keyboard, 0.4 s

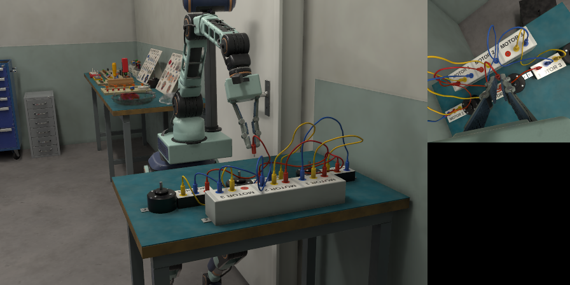R 100 338 1257, 14 93 -33, -99 12 -10, 11. Base. Camera 1333, -1 26 97, 100 2 0

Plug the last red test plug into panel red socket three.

> a24 f29 s57 k13 q6 j3 x11
